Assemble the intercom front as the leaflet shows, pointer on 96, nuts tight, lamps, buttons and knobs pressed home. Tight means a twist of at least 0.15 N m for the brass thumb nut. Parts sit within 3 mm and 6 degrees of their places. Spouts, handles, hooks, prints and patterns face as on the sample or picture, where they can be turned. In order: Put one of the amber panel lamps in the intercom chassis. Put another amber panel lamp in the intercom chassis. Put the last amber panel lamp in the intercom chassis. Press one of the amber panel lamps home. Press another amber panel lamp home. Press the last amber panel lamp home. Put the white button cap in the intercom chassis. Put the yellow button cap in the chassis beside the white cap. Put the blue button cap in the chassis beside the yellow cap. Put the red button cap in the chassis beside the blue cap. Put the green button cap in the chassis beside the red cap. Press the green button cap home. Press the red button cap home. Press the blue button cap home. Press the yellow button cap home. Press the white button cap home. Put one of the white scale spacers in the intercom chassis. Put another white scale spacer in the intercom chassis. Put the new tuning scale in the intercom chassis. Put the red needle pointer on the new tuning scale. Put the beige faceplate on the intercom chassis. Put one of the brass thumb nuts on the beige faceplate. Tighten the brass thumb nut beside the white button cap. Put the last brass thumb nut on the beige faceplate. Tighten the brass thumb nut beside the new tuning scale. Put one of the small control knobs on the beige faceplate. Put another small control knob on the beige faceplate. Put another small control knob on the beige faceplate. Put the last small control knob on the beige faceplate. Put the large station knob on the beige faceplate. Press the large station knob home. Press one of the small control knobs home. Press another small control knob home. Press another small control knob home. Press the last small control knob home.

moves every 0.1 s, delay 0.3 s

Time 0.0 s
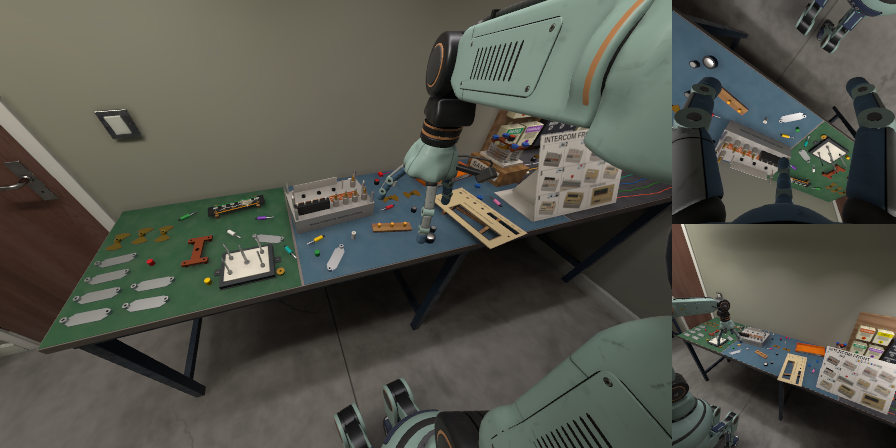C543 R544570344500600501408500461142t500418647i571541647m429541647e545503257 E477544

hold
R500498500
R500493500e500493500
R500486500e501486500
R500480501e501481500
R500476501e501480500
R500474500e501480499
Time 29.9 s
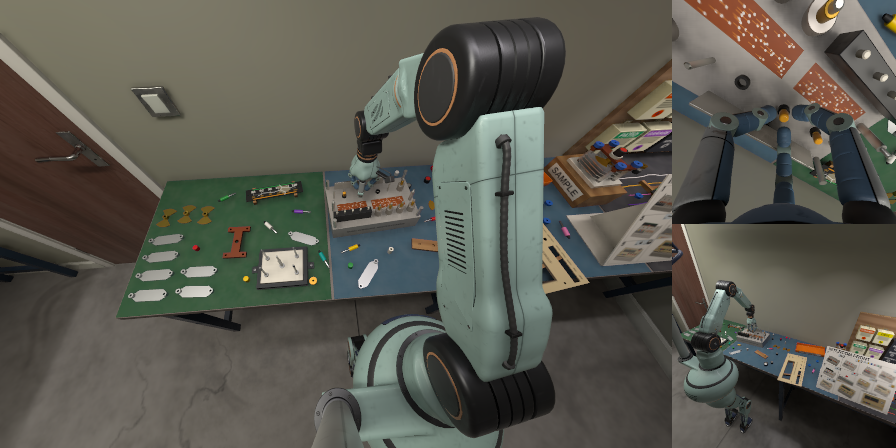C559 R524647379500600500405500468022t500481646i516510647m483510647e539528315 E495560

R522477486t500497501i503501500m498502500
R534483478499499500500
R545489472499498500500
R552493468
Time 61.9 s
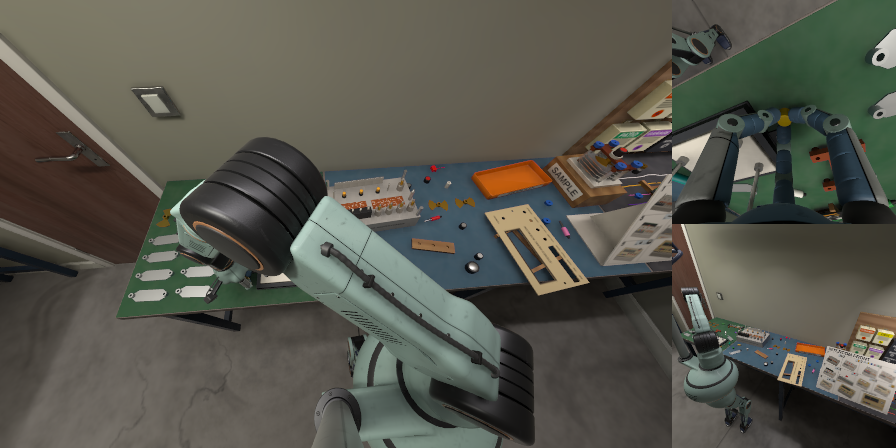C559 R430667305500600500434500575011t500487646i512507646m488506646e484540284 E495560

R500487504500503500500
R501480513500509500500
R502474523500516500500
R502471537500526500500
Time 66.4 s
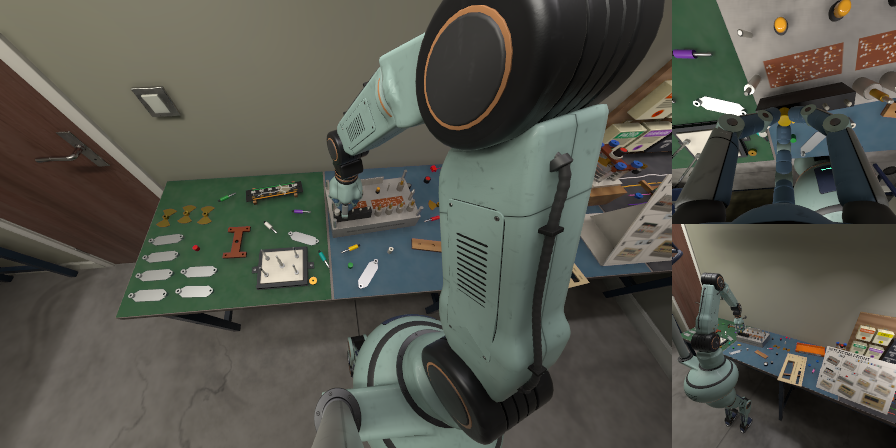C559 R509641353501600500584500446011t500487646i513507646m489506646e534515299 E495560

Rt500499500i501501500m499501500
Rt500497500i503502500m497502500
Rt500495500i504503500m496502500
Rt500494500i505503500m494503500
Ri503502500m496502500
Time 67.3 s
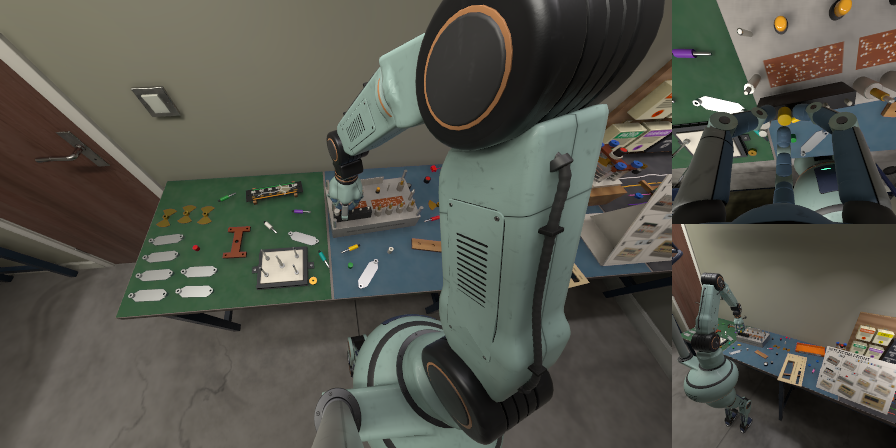C559 R509641353501600500584500446024t500480646i519510646m483510646e534515299 E495560

R501499501
R501498501
R500494501t500501500
R500489502500498501500
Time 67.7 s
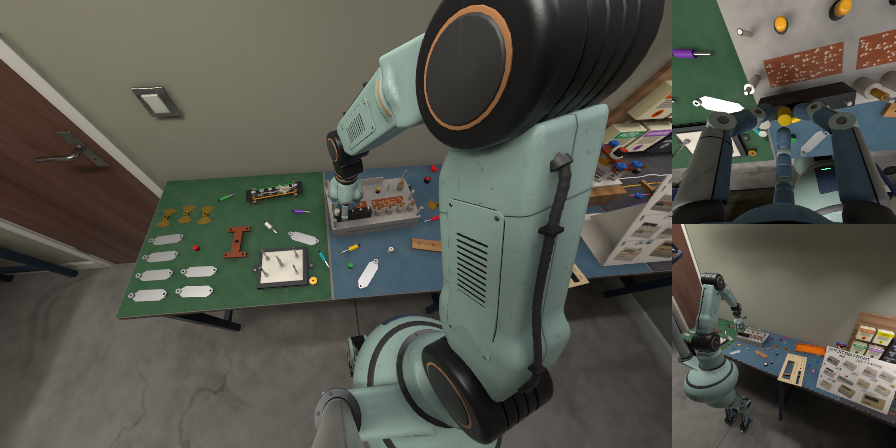C559 R509641353501600500584500446026t500478647i519510647m482510646e534515299 E495560

R499484508499493501500
R498483516498487501500t500499500i500501500m499501501
R495486525498479502500
R493488534497472503500m499501500
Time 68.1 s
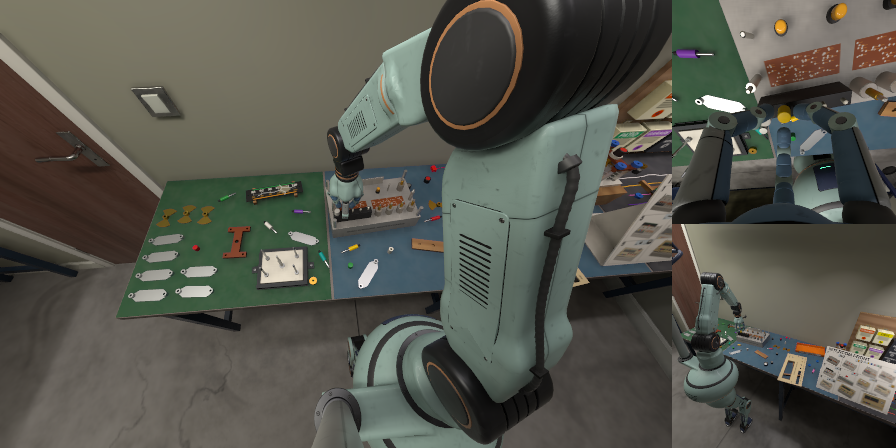C559 R509638353500600500585500447026t500479647i519510647m482510646e535514298 E495560

R492491540496466502500
R491494543496463502500
R490495545496462502500
R491495544496462501500
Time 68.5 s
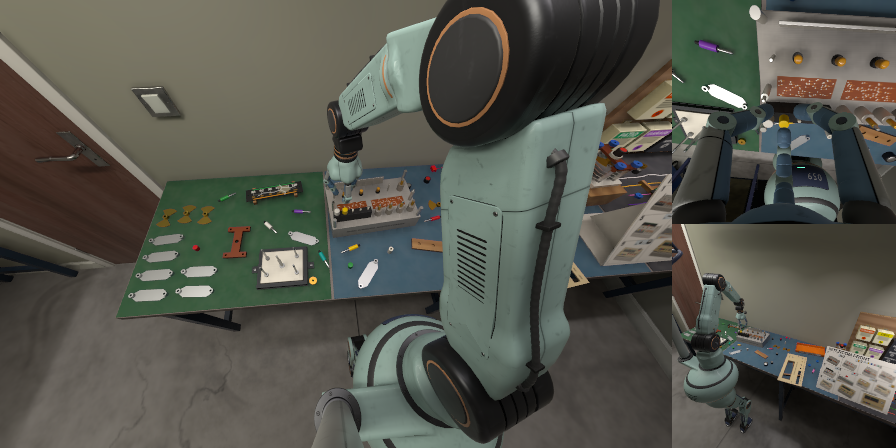C559 R507632362498600497595501470027t500478647i519511647m482511647e535517302 E495560

R492498540496465500500
R493501536496469500500
R494505527498477500500
R496507518499485500500
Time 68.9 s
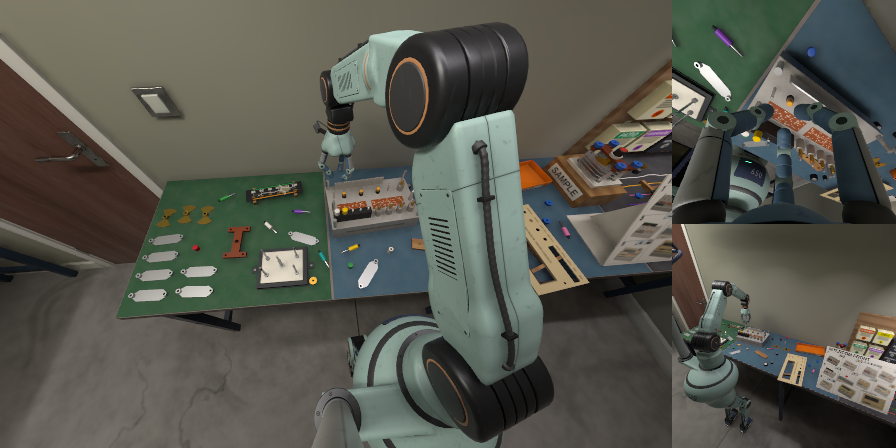C559 R503629382501599489595503531028t500478647i519511647m481511646e531531315 E495560

R498507509500492500500
R499506503
hold
R500501500
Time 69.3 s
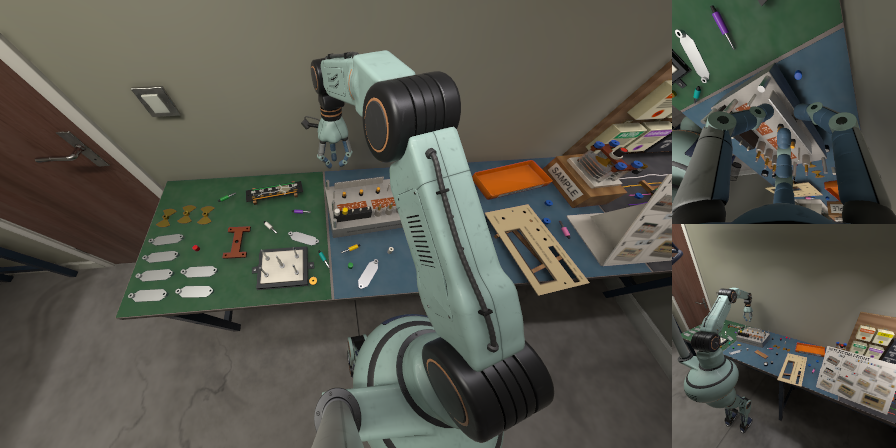C559 R501630394506599485578505563028t500478647i519511647m481511646e527546325 E495560

hold
hold
hold
hold
hold
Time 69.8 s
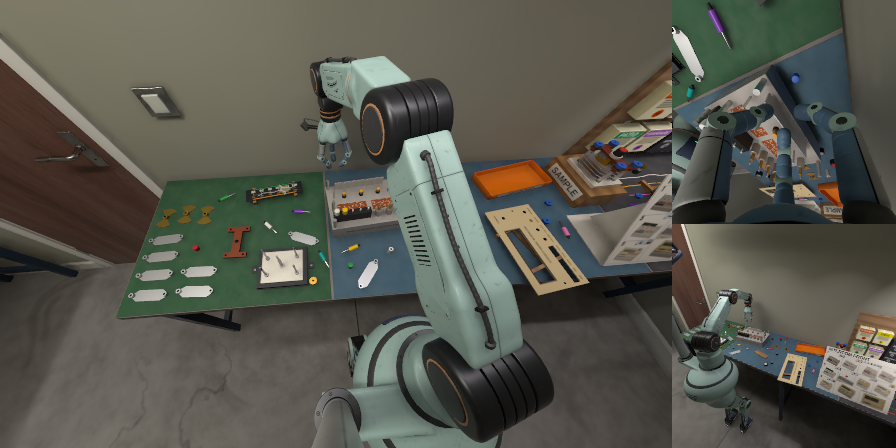C559 R501632395506599486576504564028t500478647i519511647m481511646e526547326 E495560

R501508501
R501519503
R502534506
R502545507
R502548505
R502543504
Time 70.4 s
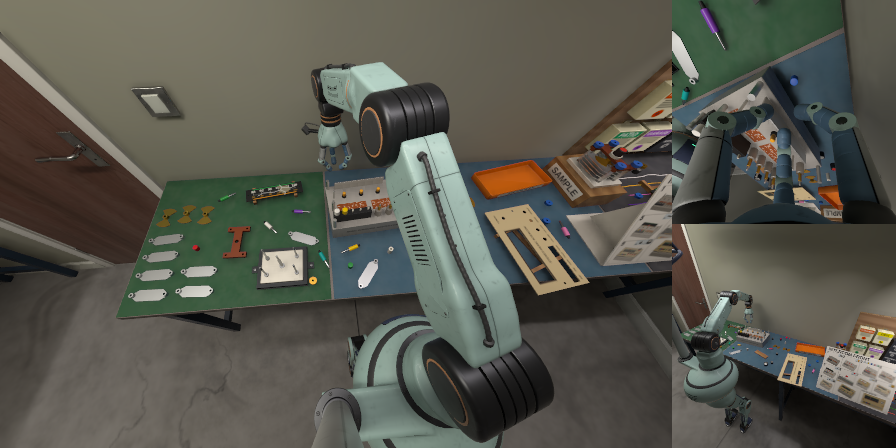C559 R501638396506599486576504564028t500478647i519511647m481511646e526549327 E495560

R501530502
R500516501
hold
hold
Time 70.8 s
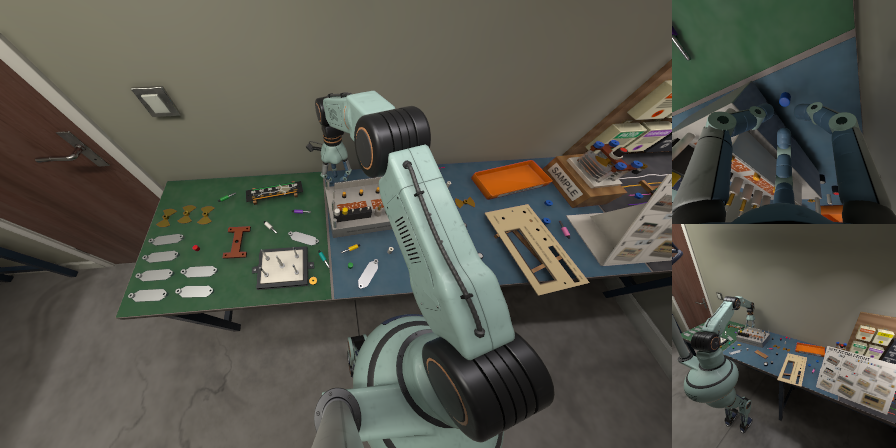C559 R502657398506599485576505564028t500478647i519511647m481511646e525561332 E495560

R500500500
hold
hold
hold
hold
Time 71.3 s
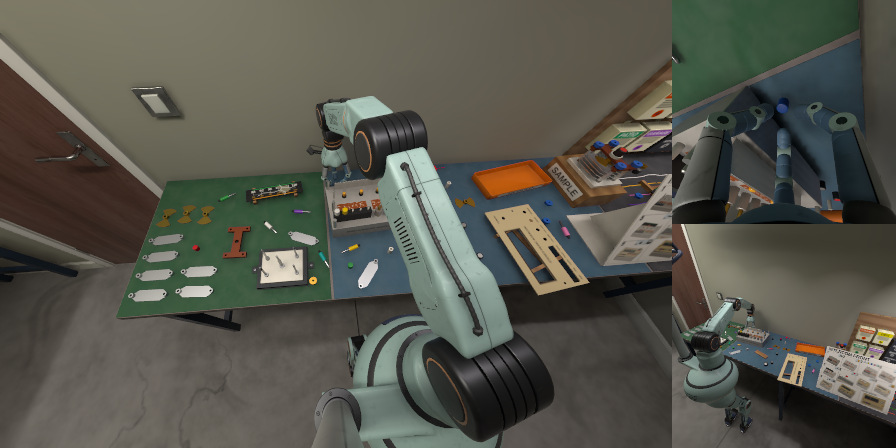C559 R502660399506599486576504564028t500478647i519511647m481511646e525563333 E495560

R500504499
R500509498
R500513498
R500515498
R501513498
R501508499
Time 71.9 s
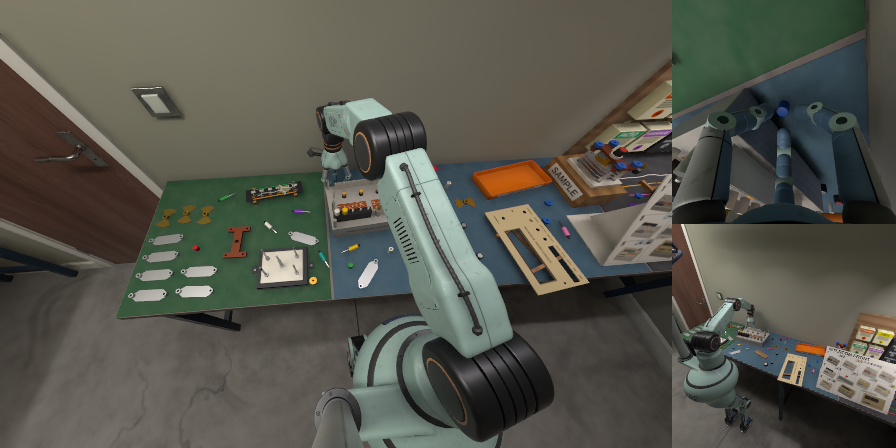C559 R502662398506599486576504564028t500478647i519511647m481511646e525564333 E495560

R500503500
R500501500
hold
hold
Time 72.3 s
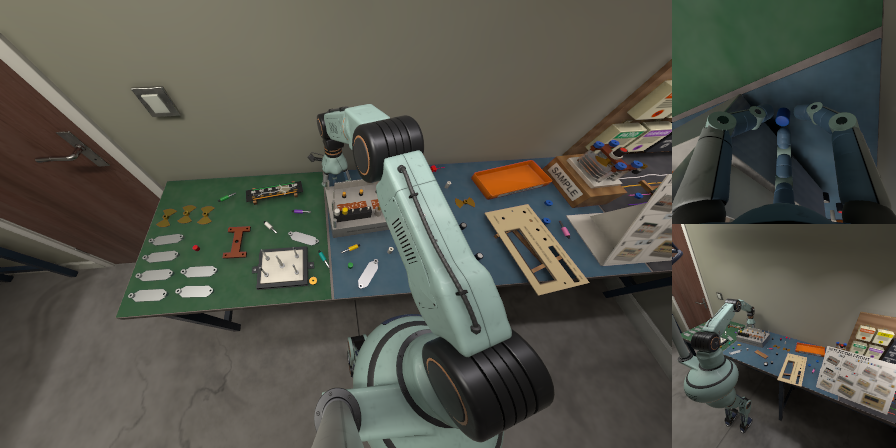C559 R502667397506599486576504564028t500478647i519511647m481511646e525566333 E495560

Rt500507500i494496500m505497500
Rt500504499i498498499m502499499
Rt500507497i492495496m507495497
Rt500505500i495497500m504498500
Rt500503501i498499501m502499501
Rt500497501i501501501m497502501
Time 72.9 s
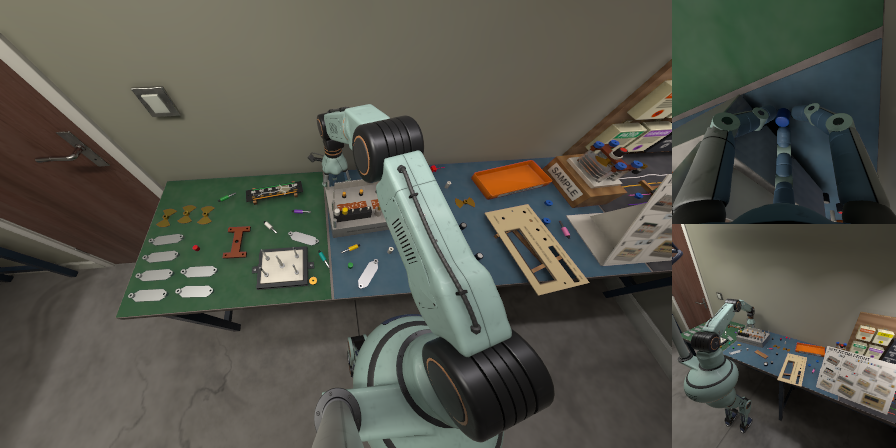C559 R502667397506599486576504564020t500482647i516509647m484510646e525566333 E495560

Rt500503498i496497497m505496497
Rt500509495i489494493m512493493
Rt500515493i484490490m518490490
Ri485492491m516491491
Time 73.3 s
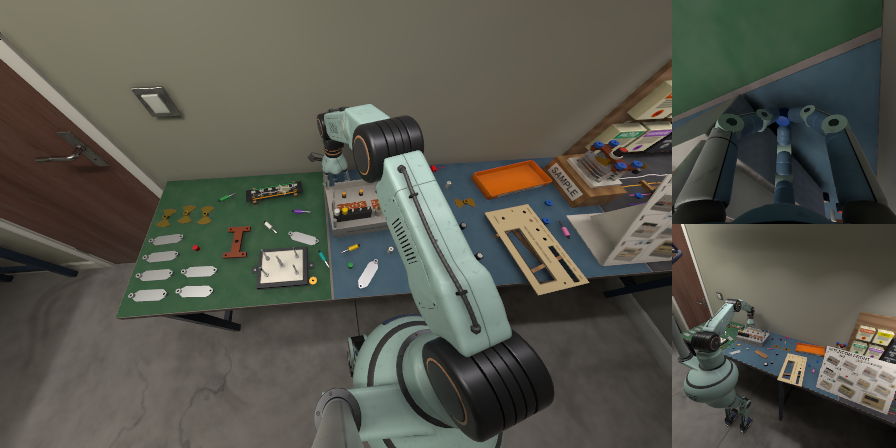C559 R502667397506599486576504564015t500484647i512507646m486509646e525566334 E495560

hold
Rt500512494m515490491
hold
Ri486492492
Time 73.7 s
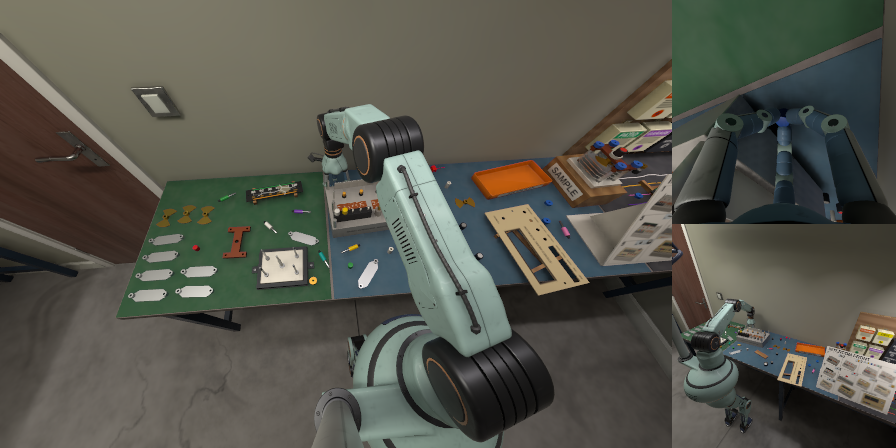C559 R502667397506599486576504564010t500486646i510506645m488508645e525566333 E495560

hold
R500498500
R500495500
R500488500500499499500
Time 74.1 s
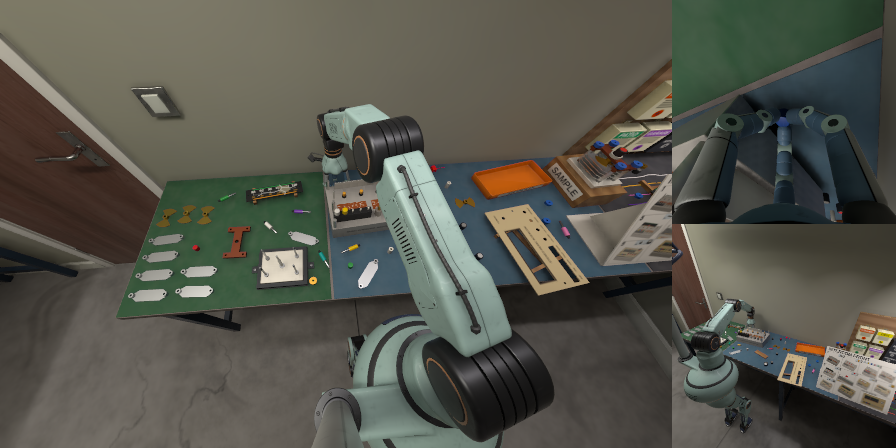C559 R502667397506599486576504564010t500486646i510506645m488508645e525566333 E495560

R500479500
R499465500
R500454499
R500446498500498501500
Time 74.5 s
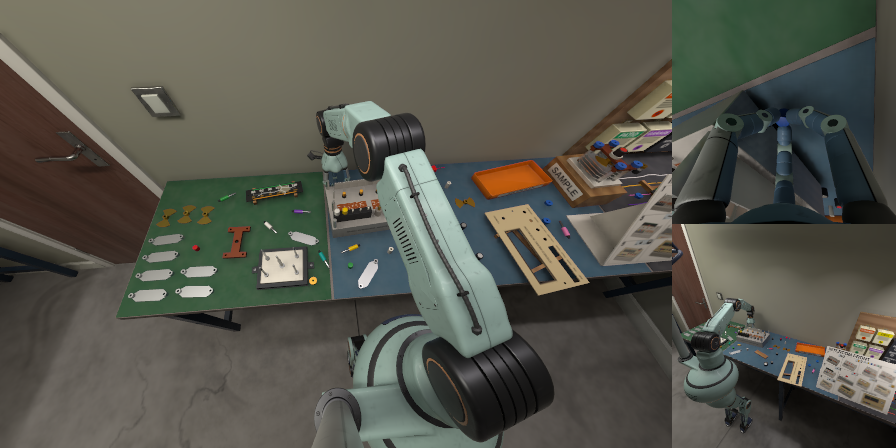C559 R502665397507599486576504565010t500486646i510506645m488508645e525565333 E495560

R501442495501497501500
R504450484501496500500m514489491
R507462472501494500500
R512478458501493501500
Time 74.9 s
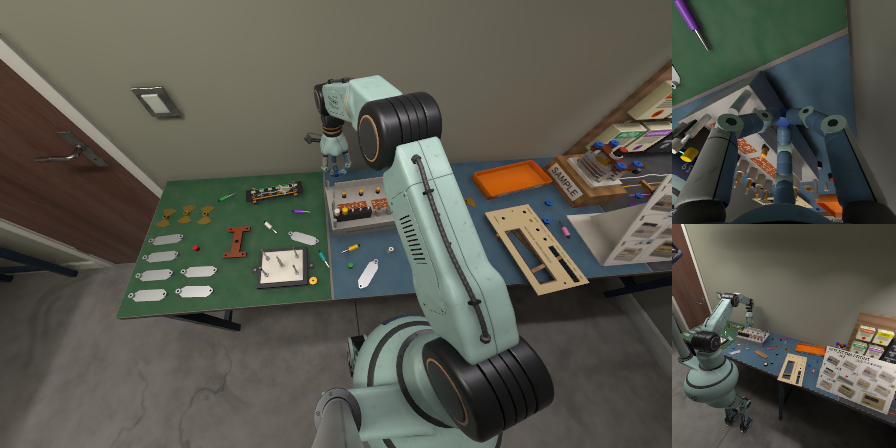C559 R502646397507599487575504566010t500486646i510506645m488508645e526553329 E495560

R517490446501494501500
R519499440501495501500
R519504441501495501500
R516507450500496500500
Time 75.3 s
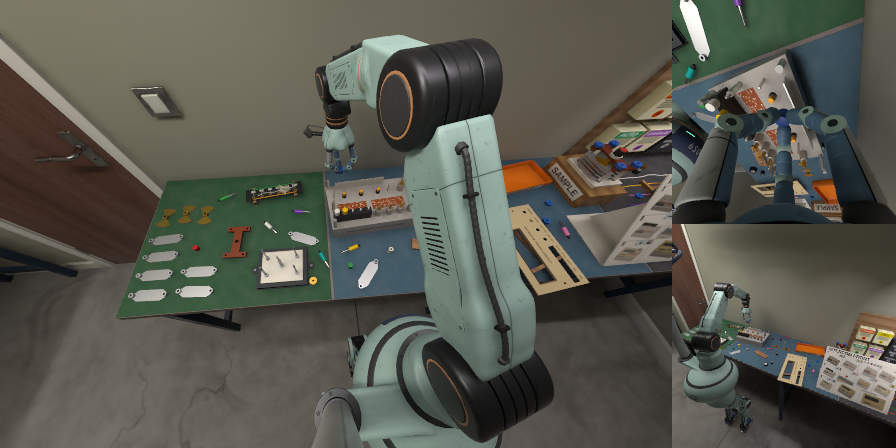C559 R506628382506599490568503573010t500486646i510506645m488507645e530533317 E495560

R512507462500497500500
R507507477
R504505489499499500500
R501503497
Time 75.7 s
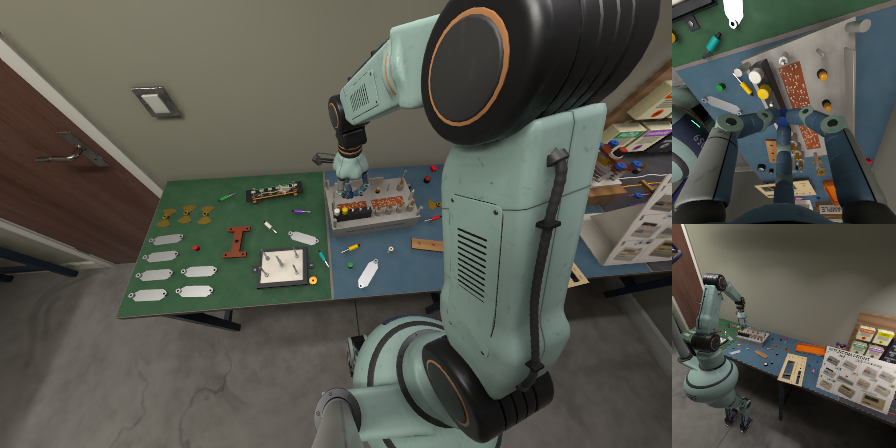C559 R514630359506600493563502577010t500486646i510506645m488507645e535516301 E495560

hold
hold
hold
hold
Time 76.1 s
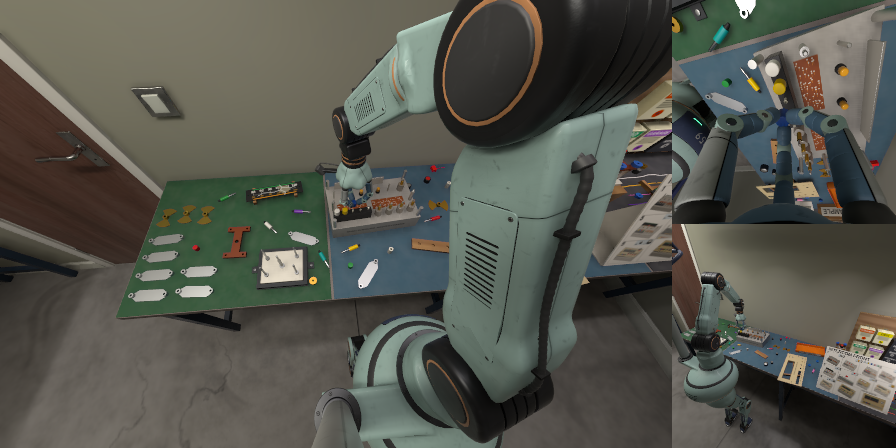C559 R515632354506600493562502578010t500486646i510506645m488507645e537514297 E495560

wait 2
R500504500
R501509500
R501514500
R500516500
R500514500
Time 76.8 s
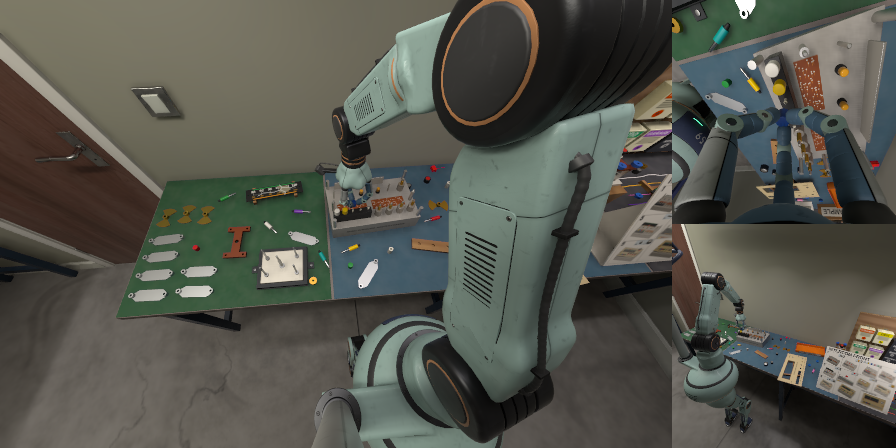C559 R515633354506600492562502578010t500486646i510506645m488507645e536514298 E495560

R500510499
R500507500
R500506500
hold
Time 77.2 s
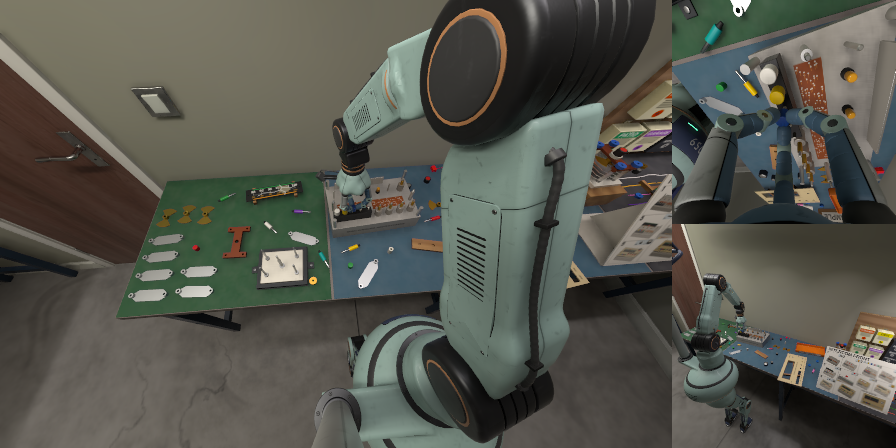C559 R515639354506599492562502578010t500486646i510506645m488507645e535517301 E495560

hold
Rt500510495i490494494m511492493
Rt500503498i496498498m504497498
Rt500499500i501500500m499500500
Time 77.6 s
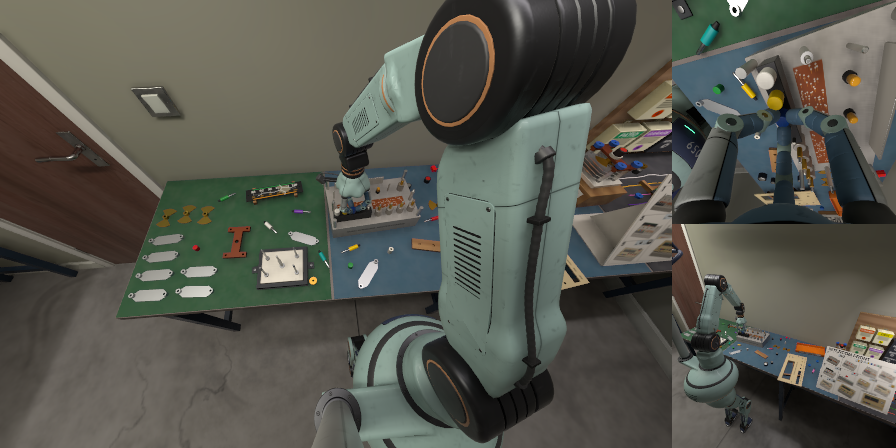C559 R515641354506600492562502578010t500486646i510506645m488507645e535518302 E495560

Rt500497500i503501500m497501500
Rt500496500i503502500m496502500
hold
Rm500501500
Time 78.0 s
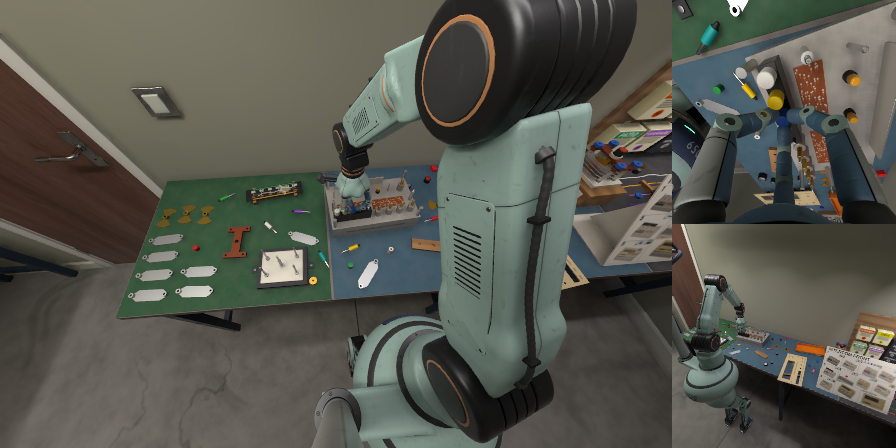C559 R515641354506600492562502578013t500485646i511506645m486508645e535518302 E495560

Rt500499500i503502500m500500501
Rt500498501i503502501m499500501
Ri504502501m498501501
hold
R500499500i502501501
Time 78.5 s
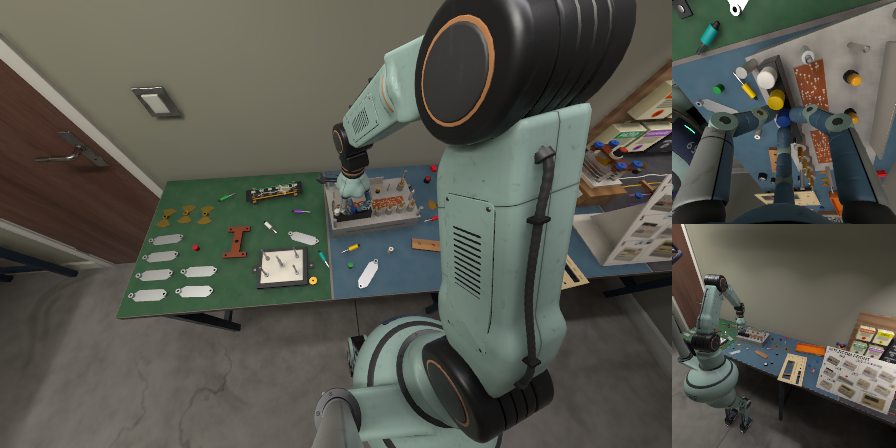C559 R515641354506600492562502578020t500481646i514508645m484510645e535518302 E495560

R500497500
R499492500
R496488499
R485486497
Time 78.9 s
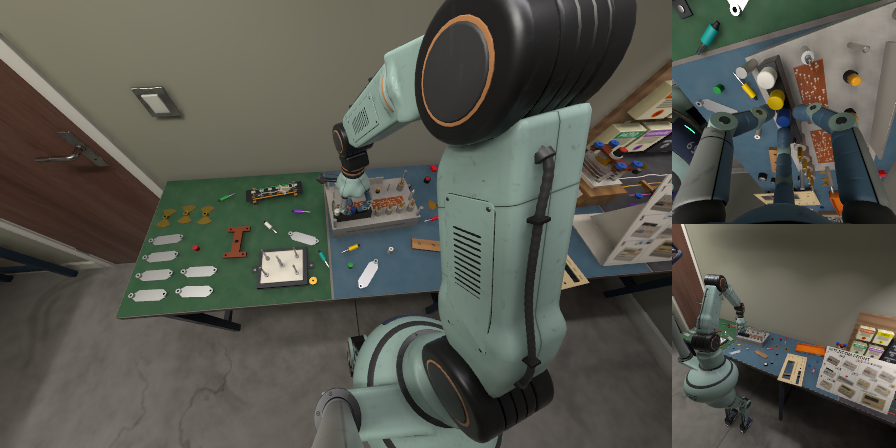C559 R515641354506600492562502578025t500480647i518510646m482510646e535518302 E495560

R472486494501499500500t500496500i503502500m497502500
R458492491501498501500
R446498488501498501500
R437502487501498501500
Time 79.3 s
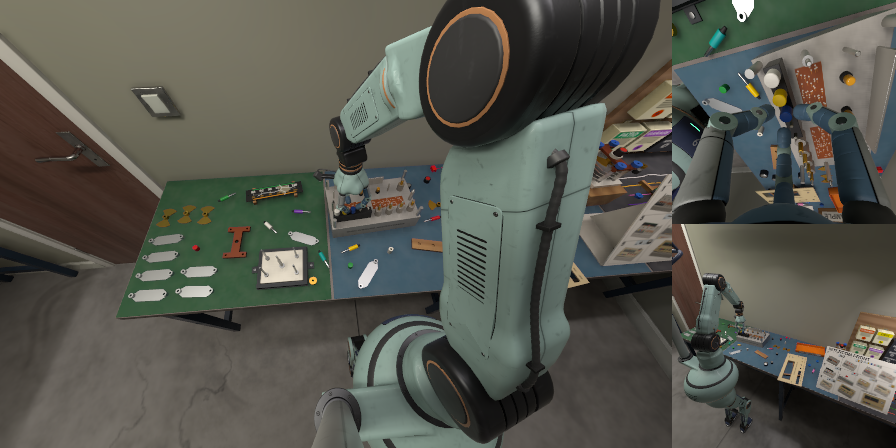C559 R512636354506600492562502578025t500479647i518511647m482510646e534516300 E495560

R434503486501498501500m499500500
R433504486501498502500
R433504486501497502500
R434505486502497502500
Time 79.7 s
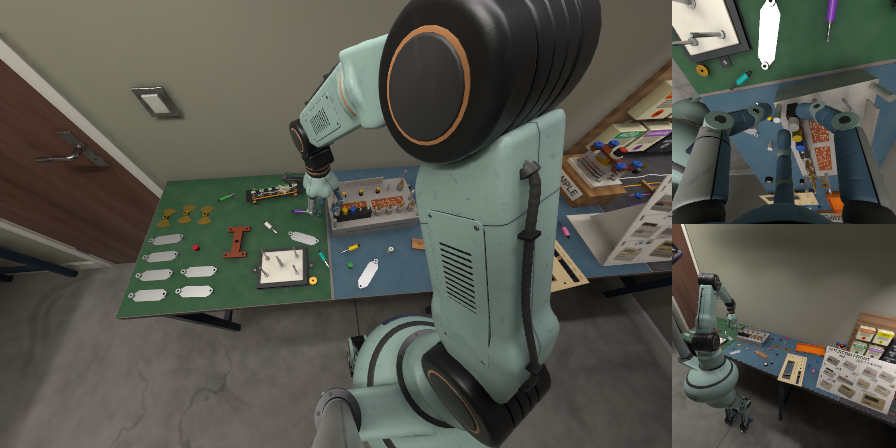C559 R490634349505600495560501580032t500476647i521512647m479512646e525517297 E495560

R434507486502498502500
R434512486501498502500
R435517486501498502500
R437522487501498502500
